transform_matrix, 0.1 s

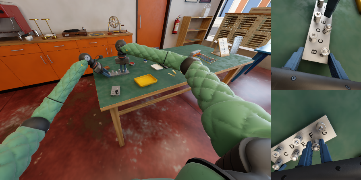R 889 -155 886, 0 0 -100, -30 -95 0, 18. L 904 -21 868, 1 -67 -74, -100 -1 0, 60. Camera 146 -27 1298, 72 -24 -65, -31 -95 0
right matrix: 0.954 -0.300 -0.003 0.889 -0.300 -0.954 0.000 -0.155 -0.003 0.001 -1.000 0.886; gripper: 0.018
left matrix: 0.011 -1.000 0.009 0.904 -0.744 -0.014 -0.668 -0.021 0.668 0.000 -0.744 0.868; gripper: 0.060

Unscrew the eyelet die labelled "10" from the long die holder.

right matrix: 0.985 0.172 -0.003 0.890 0.172 -0.985 -0.001 -0.155 -0.003 0.000 -1.000 0.887; gripper: 0.000
left matrix: 0.010 -1.000 0.009 0.904 -0.743 -0.014 -0.669 -0.021 0.669 0.000 -0.743 0.868; gripper: 0.050
